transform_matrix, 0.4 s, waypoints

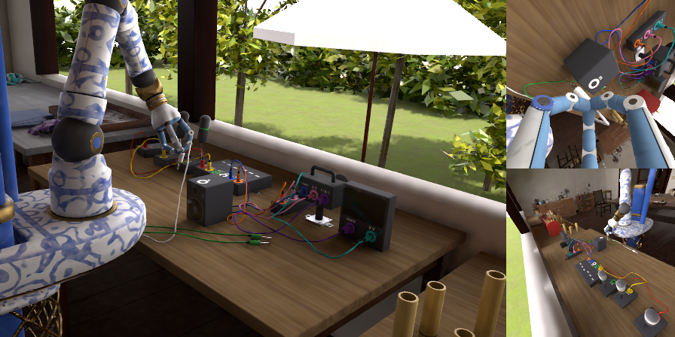R 421 93 964, 22 -51 -83, 33 -77 56, 1, tips 0 -9 130, 7 2 134, -9 2 133. Base. Camera -416 -1059 1376, 67 68 -31, 72 -69 5
matrix: 0.921 0.325 0.216 0.421 0.390 -0.766 -0.511 0.093 -0.001 0.555 -0.832 0.964; gripper: 0.001; thumb: 0.000 -0.009 0.130; index: 0.007 0.002 0.134; middle: -0.009 0.002 0.133
base: 0.000 0.000 0.000

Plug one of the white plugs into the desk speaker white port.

matrix: 0.924 0.237 0.301 0.440 0.381 -0.645 -0.662 0.034 0.038 0.726 -0.686 0.975; gripper: 0.000; thumb: 0.000 -0.005 0.128; index: -0.007 -0.004 0.123; middle: 0.004 -0.002 0.124
base: 0.000 0.000 0.001
